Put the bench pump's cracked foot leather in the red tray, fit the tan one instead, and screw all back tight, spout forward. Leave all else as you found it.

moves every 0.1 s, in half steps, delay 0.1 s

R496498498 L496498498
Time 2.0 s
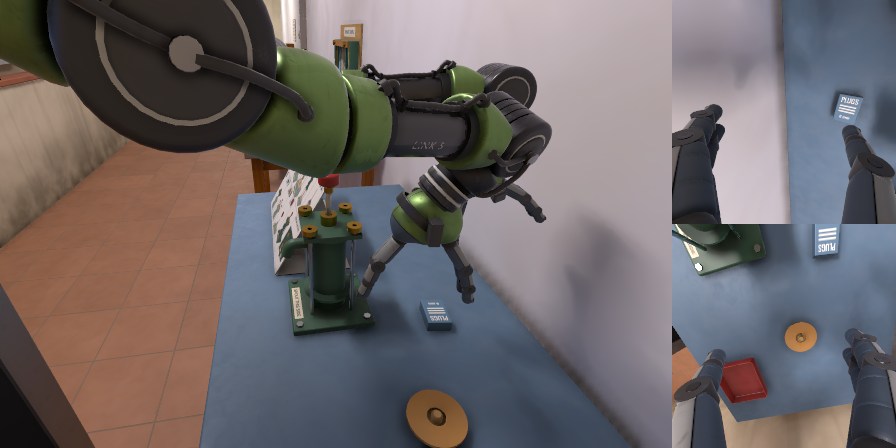C528 R529577347500600500600500503126t500425646i512574647m488574647e475498305 L570572382548588501412548497126t500575645i512426647m488426647e472509380

R496492498e506488501 L496492498
R496480498e506476501 L498480499e506476501
R497462496e504462500 L498462499e506460501
R496444495e503452499 L498444499e504448500
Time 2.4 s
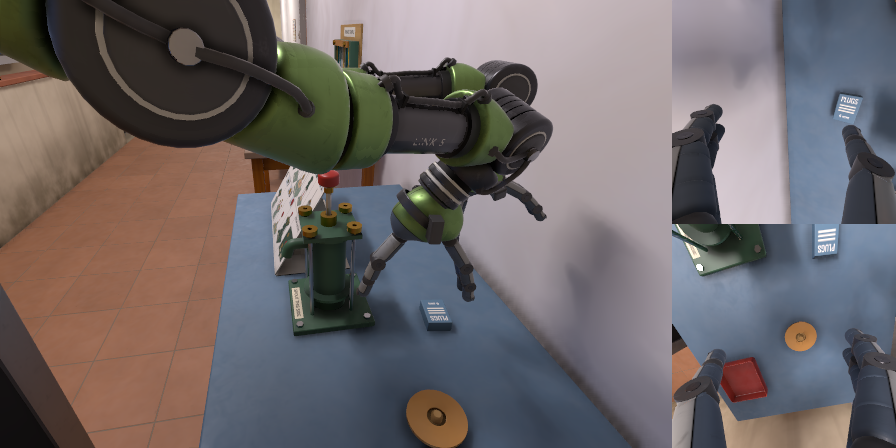C528 R529575348500600500600500503126t500425646i512574647m488574647e475497305 L570570382548588501412548497126t500575645i512426647m488426647e472508380

R496432495e506438501 L496432498e504442500
R495430497e507432504 L496432498e504438500
R496434498e507430504 L497434496e505436498
R495436497e507430504 L497438496e507434499
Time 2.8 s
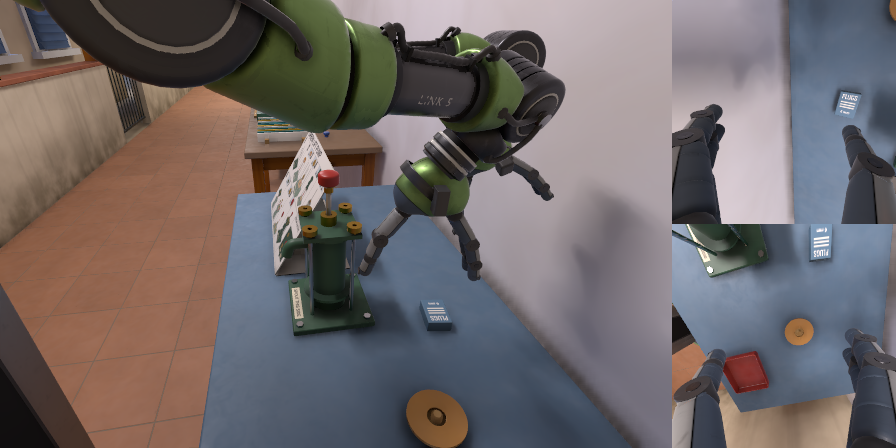C528 R529564348500600500600500503126t500425646i512574647m488574647e475487305 L570559382548588501412548497126t500575645i512426647m488426647e472498380

R497444496e504434500 L497444496e507434499
R497458496e508438502 L496458498e506442501
Re508456502
hold
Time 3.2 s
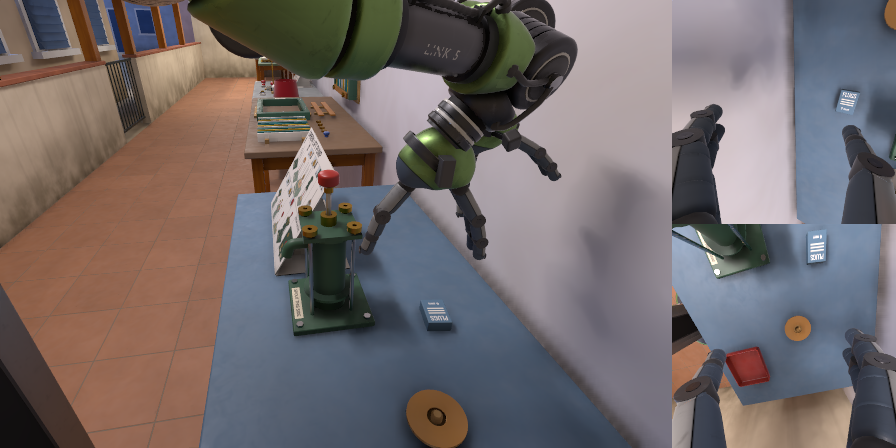C528 R529557347500600500600500503126t500425646i512574647m488574647e475480305 L570552382548588501412548497126t500575645i512426647m488426647e472491380

hold
R496494498
hold
hold
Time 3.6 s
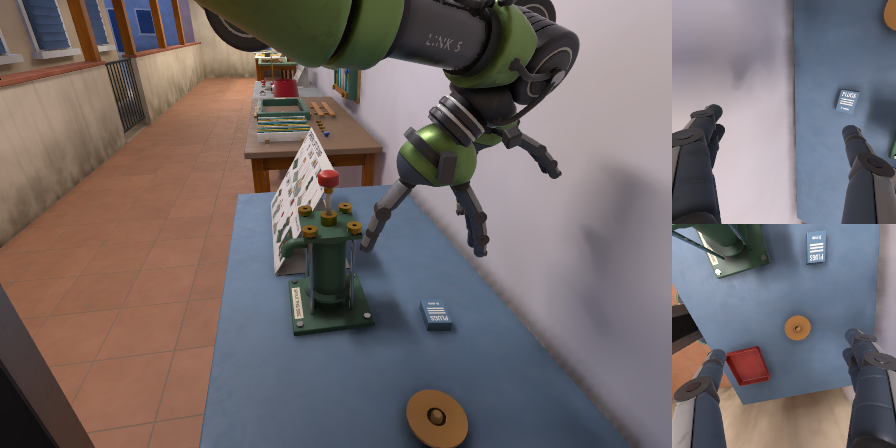C528 R530557347500600500600500503126t500425646i512574647m488574647e475477305 L570552382548588501412548497126t500575645i512426647m488426647e472489380

hold
R507500504504502493500t500506500i500494500m500494500 Lt500493500i500507500m500507500
R515506506506498489500t500512500i500488500m500488500 L495498497500506500500t500488500i500512500m500512500
R510520489504466493500t500511500i500489500m500489500 L478498491501536507500t500489500i500511500m500511500
R498532465499426497500t500508500 L456498484502572513500i500503500m500503500
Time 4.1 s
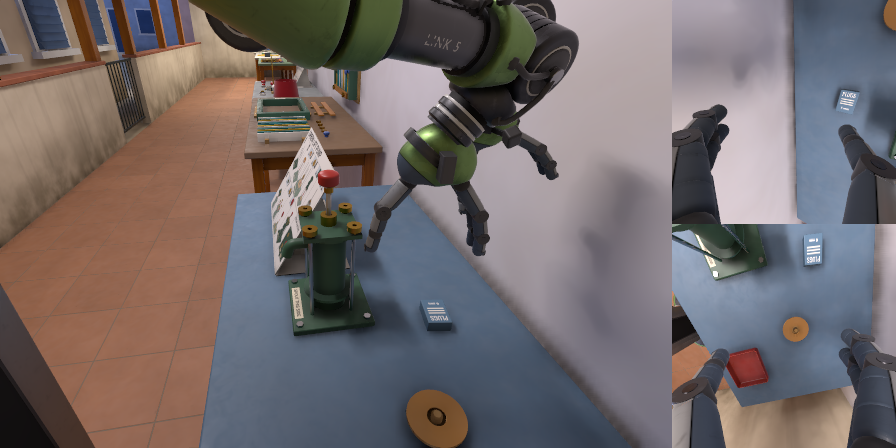C528 R531557348502600501600498502118t500431646i512567647m488567647e475478305 L570551382548588501412548498118t500568646i512433647m488433647e472489380

R498544447497398492500t500509501i500494501m500494501 L429500477507598517500t500491501i500507501m500507501
R504550437499384484500t500502500i500498500m500498500 L408502468509610518500t500498500i500503500m500503500
R504544428501380480500t500508501i500493501m500493501 L395502463514614516500t500498499i500503499m500503499
R495532419499378481500t500522500i500483501m500483501 L388500460516616513500t500490501i500506501m500506501
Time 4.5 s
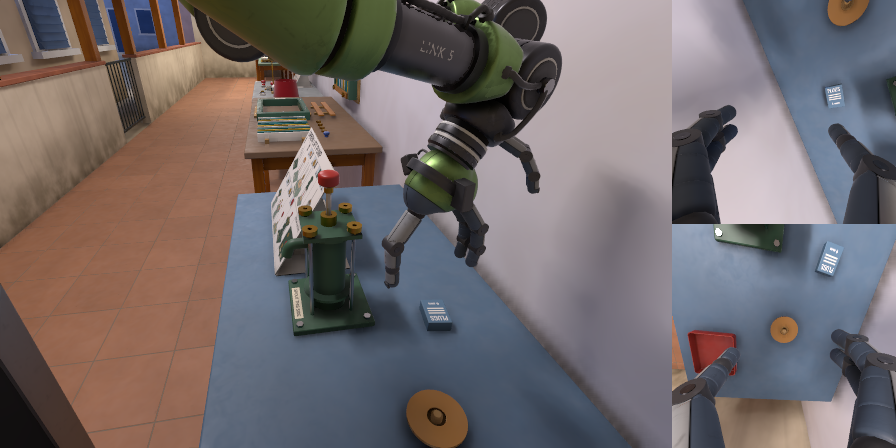C528 R533565341507600505583491554100t500441646i512559647m488559647e471483304 L559552378535592481420540546101t500559646i512441647m488441647e465495378

R470514401491376486500t500502500i500499500m500499500 L375496458520616513500t500475500i500517501m500517501
R445496386485378494500t500492498i500505498m500505498 L362492458522616514500t500502500i500499500m500499500
R417478373480386503500i500509498m500509498 L350488458524616515500
R399464369479396510500t500493499 L343482459525616513500
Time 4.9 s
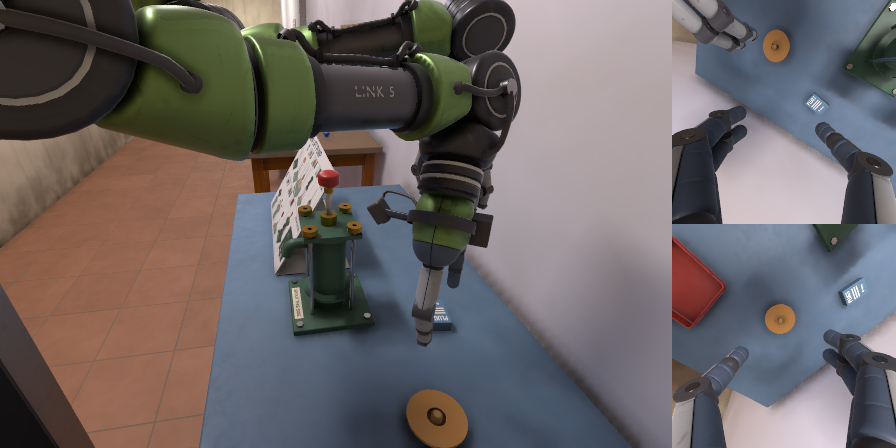C528 R530568328510599508537489592089t500448647i512553648m488553648e457496296 L542552372517595475457530585077t500545647i512451648m488451648e454502375

R388450369481400510500 L342476461525616508500t500506499
R385438370485396508500 L348472464524616501500
R387424374491390504500 L353468466522616496500
R391410380495384502500 L360464470522618493500
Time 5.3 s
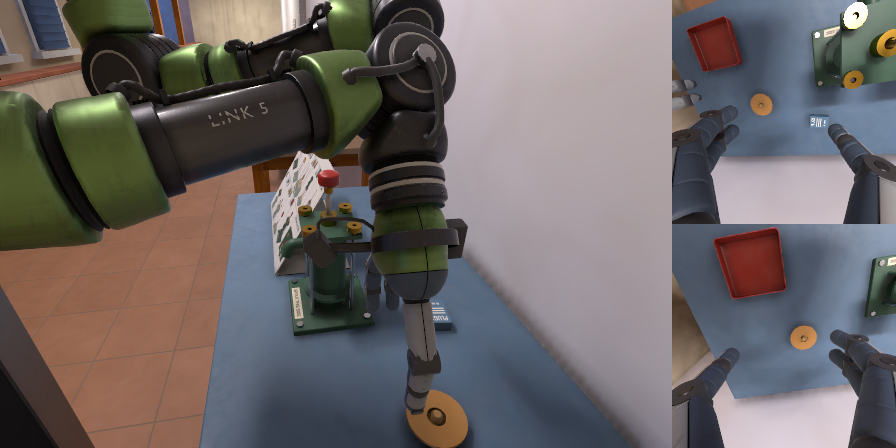C528 R514561308502600503480498598100t500441646i512558646m488558646e434510281 L517549366498599484517516597100t500559646i512442647m488442647e432510373

R399398391496380500500 L376460474519618490500
R412398409496382498500 L397460481516612486500
R439422439497414496500 L434470488510582489500
R466454469497450496500 L466484496
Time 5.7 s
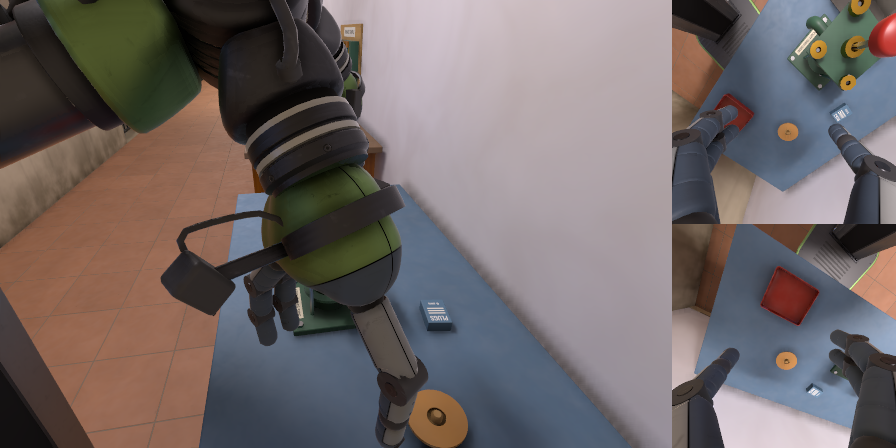C528 R497547290499600501425499566100t500441646i512558646m488558646e409513266 L496543362498600497573504568101t500559646i512442647m488442647e407513378

R488480489
hold
L500500500500502500500
hold
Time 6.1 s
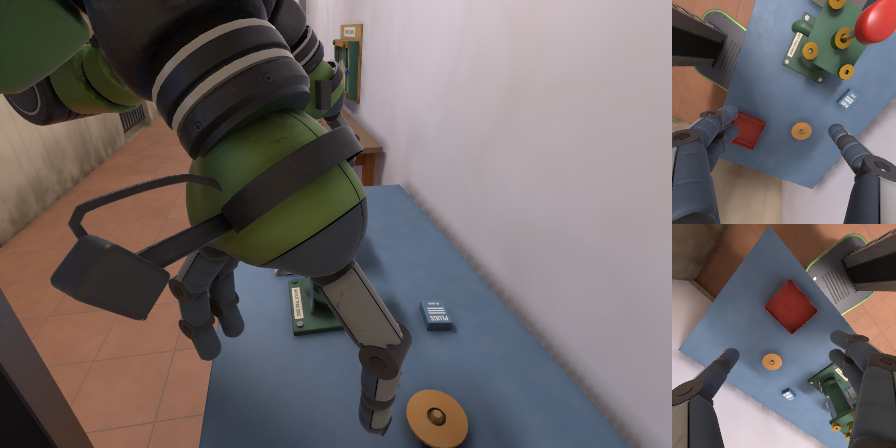C528 R493541286500600500412500548100t500441646i512558646m488558646e402513264 L492541361500600500585500552101t500559646i512442647m488442647e401513381

hold
hold
L496498500
hold
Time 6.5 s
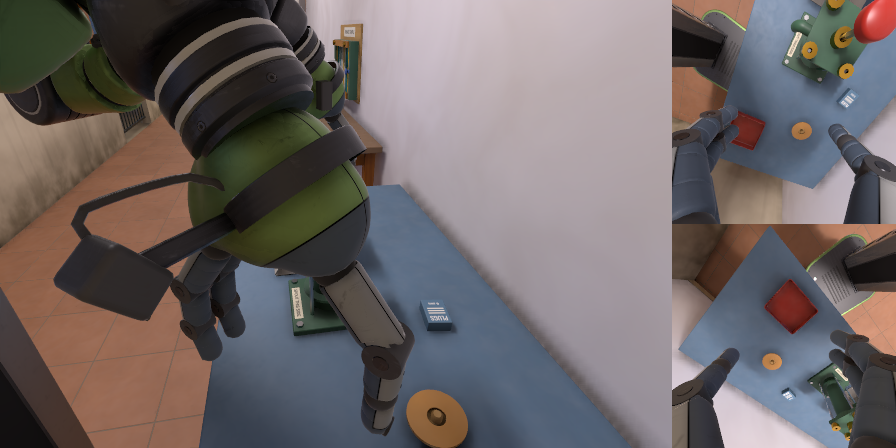C528 R493541286500600500412500548100t500441646i512558646m488558646e402513264 L492541361500600500586500552101t500559646i512442647m488442647e400513381

R497498501 L496498500
hold
hold
hold
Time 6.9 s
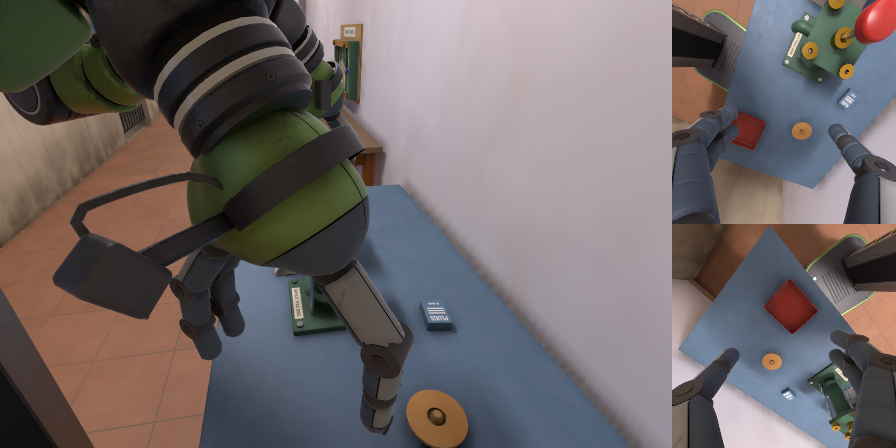C528 R493541286500600500412500548100t500441646i512558646m488558646e402513264 L492541361500600500586500552101t500559646i512442647m488442647e400513381

B500501500
B499507503
B498518509
R497498505500500500500 B496531516
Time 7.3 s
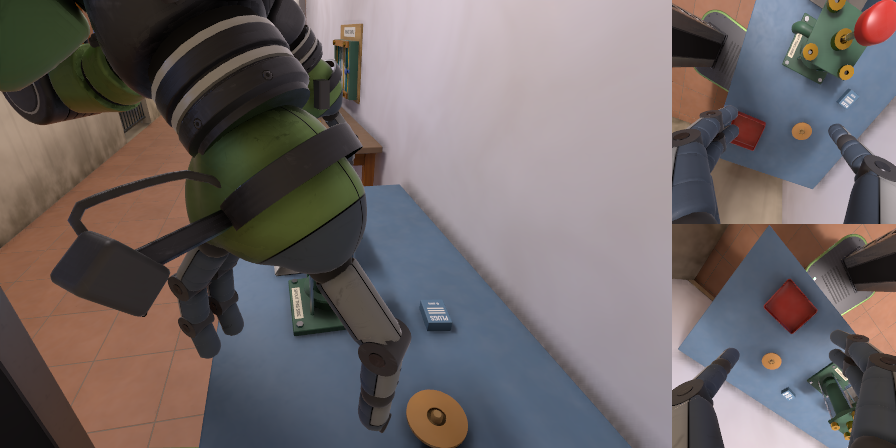C528 R493541288500600500412500547100t500441646i512558646m488558646e402513267 L491541363500600500585500552101t500559646i512442647m488442647e399513385

B495543521
B494551525
B493556528
B492557529
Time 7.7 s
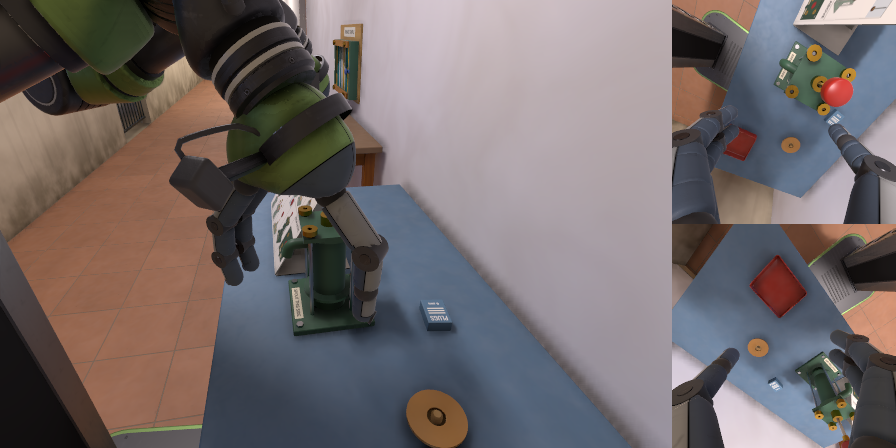C528 R492541316500600500409500541100t500441646i512558646m488558646e403513290 L485541391500600500581500558101t500559646i512442647m488442647e390513406

B492555527
B493549524
B495540520
B497530515
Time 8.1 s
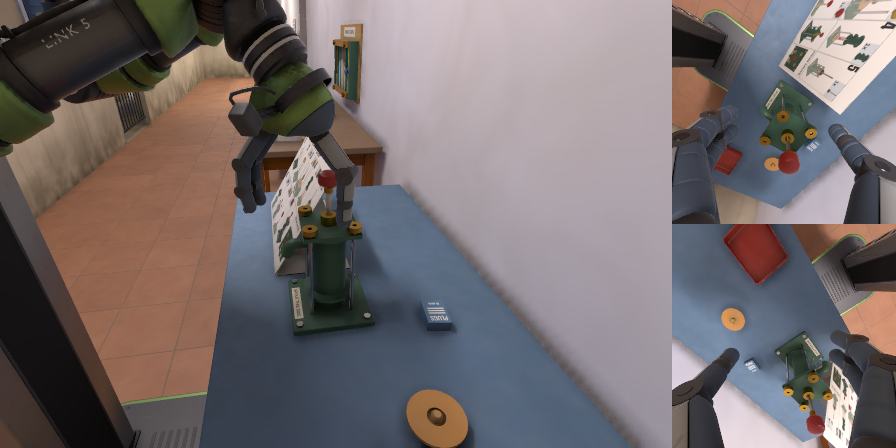C528 R488541345500600500406500535100t500441646i512558646m488558646e401513308 L476541419500600500577500564101t500559646i512442647m488442647e382513424

B498518509
hold
hold
hold
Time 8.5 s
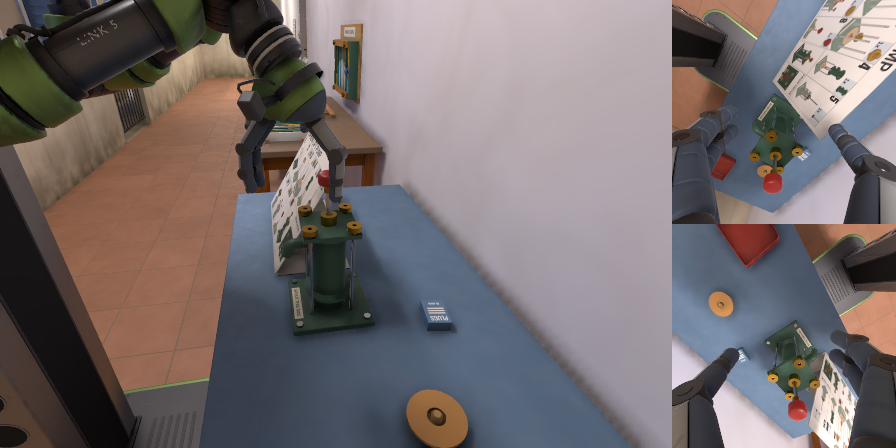C528 R486541357500600500405500532100t500441646i512558646m488558646e400513317 L471541430500600499575500566101t500559646i512442647m488442647e378513432

hold
hold
hold
L496500505
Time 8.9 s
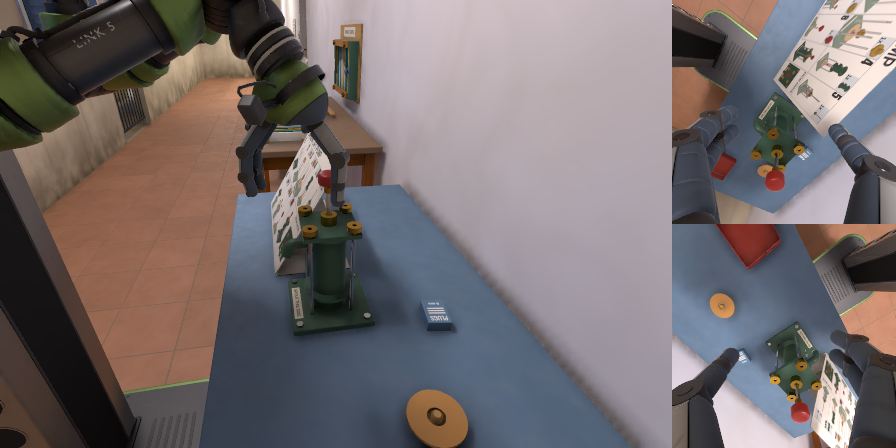C528 R487541355500600500405500532100t500441646i512558646m488558646e401513317 L472541428500600500575500566101t500559646i512442647m488442647e378513432

hold
hold
hold
E494499
